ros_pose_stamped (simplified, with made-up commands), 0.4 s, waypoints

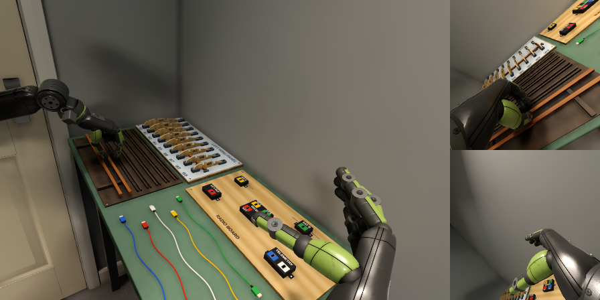R 416 -275 288, 19 98 7, 94 -20 26, 96, tips 15 -12 123, 21 106 124, 4 106 125, -13 107 122, -28 104 102. L 370 355 38, 4 -2 -100, -100 8 -4, 13, tips 15 -33 124, 24 -60 125, 6 -61 126, -10 -40 66, -21 -39 59. Base. Camera 174 -407 484, 57 67 -49, 79 -61 9
right_pose: {position: {x: 0.4158, y: -0.2753, z: 0.2880}, orientation: {x: -0.463, y: -0.500, z: -0.622, w: 0.387}}
right_gripper: {position: 0.0960}
right_thumb: {thumb_x: 0.0149, thumb_y: -0.0120, thumb_z: 0.1231}
right_index: {index_x: 0.0211, index_y: 0.1056, index_z: 0.1242}
right_middle: {middle_x: 0.0039, middle_y: 0.1063, middle_z: 0.1253}
right_ring: {ring_x: -0.0126, ring_y: 0.1067, ring_z: 0.1216}
right_little: {little_x: -0.0281, little_y: 0.1044, little_z: 0.1022}
left_pose: {position: {x: 0.3702, y: 0.3552, z: 0.0380}, orientation: {x: -0.678, y: 0.735, z: -0.021, w: 0.010}}
left_gripper: {position: 0.0129}
left_thumb: {thumb_x: 0.0149, thumb_y: -0.0326, thumb_z: 0.1239}
left_index: {index_x: 0.0237, index_y: -0.0605, index_z: 0.1250}
left_middle: {middle_x: 0.0059, middle_y: -0.0605, middle_z: 0.1256}
left_ring: {ring_x: -0.0095, ring_y: -0.0402, ring_z: 0.0656}
left_little: {little_x: -0.0213, little_y: -0.0390, little_z: 0.0593}
base: {forward: 0.0000, left: 0.0000, turn_left: 0.000}

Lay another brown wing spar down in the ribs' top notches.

right_pose: {position: {x: 0.4158, y: -0.2753, z: 0.2879}, orientation: {x: -0.463, y: -0.500, z: -0.622, w: 0.387}}
left_pose: {position: {x: 0.3720, y: 0.3546, z: 0.0153}, orientation: {x: -0.675, y: 0.738, z: -0.022, w: 0.009}}
left_gripper: {position: 0.0124}
left_thumb: {thumb_x: 0.0149, thumb_y: -0.0327, thumb_z: 0.1244}
left_index: {index_x: 0.0235, index_y: -0.0604, index_z: 0.1249}
left_middle: {middle_x: 0.0058, middle_y: -0.0600, middle_z: 0.1248}
left_ring: {ring_x: -0.0096, ring_y: -0.0402, ring_z: 0.0650}
left_little: {little_x: -0.0210, little_y: -0.0390, little_z: 0.0589}
base: {forward: -0.0001, left: 0.0001, turn_left: 0.000}
